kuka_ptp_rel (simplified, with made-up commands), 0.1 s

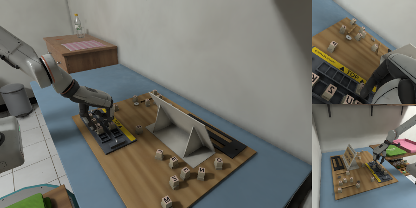R joints 35 -6 137 44 30 -85, 469 -175 68, 0 1 -100, 100 -2 0, 15, tips 21 41 177, 22 93 178, 9 61 104, -14 58 94, -30 56 84. Torso joints 424. Base. Camera 295 -806 511, 51 71 -49, 81 -58 0

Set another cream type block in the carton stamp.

PTP_REL {A1 -2.04, A2 1.07, A3 -1.67, A4 -1.59, A5 -0.90, A6 3.71}
GRIP(25.5)
